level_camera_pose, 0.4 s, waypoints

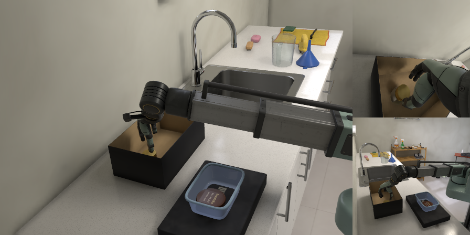R -137 628 980, 0 100 0, -31 0 95, 57, tips 15 11 124, 24 83 125, 6 83 125, -10 40 66. Camera 728, -4 49 87, 100 7 0
R466657495500600500469500595057t500500500i500500500m500500500r500500500

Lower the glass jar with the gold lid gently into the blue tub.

R466663495500600500468500595057i500500501r500500499
